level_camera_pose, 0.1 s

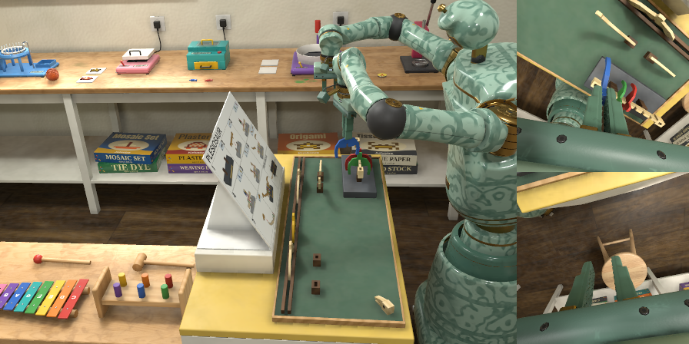R 214 746 1839, 0 100 0, -99 0 11, 24. L 220 706 1448, 0 100 -1, -25 1 97, 5. Base. Camera 927, -3 49 87, 100 5 0
R553687710500600500401500511024 L555677612500600499475501597005 B500500500

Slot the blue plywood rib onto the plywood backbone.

L561677625500600500487500599000
